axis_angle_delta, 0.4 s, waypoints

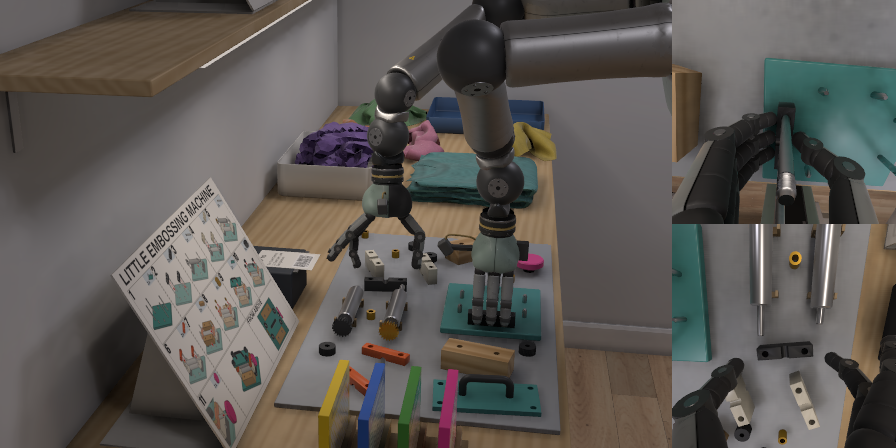R 588 -68 69, -3 17 -98, 99 13 0, 93, tips 0 -56 145, 23 101 130, 0 55 146, -23 103 129. L 384 70 46, 1 1 -100, 2 -100 -1, 18, tips 0 18 145, 23 -17 147, 0 -17 147, -23 -17 147. Base. Camera 337 1568 765, 19 -92 -35, -98 -21 -1

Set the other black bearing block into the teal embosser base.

right position: -0.1 0.0 0.0; rotation: 0.14 0.91 -0.38 0.1; gripper: 9.5; thumb: 0.0 -0.1 0.0; index: 0.0 0.1 -0.1; middle: 0.0 0.0 0.0; ring: 0.0 0.0 0.0
left position: 0.9 1.2 12.1; gripper: 2.8; thumb: 0.0 0.6 0.0; index: 0.0 -0.4 0.0; middle: 0.0 -0.4 0.0; ring: 0.0 -0.4 0.0
base: 0.0 0.0 0.0
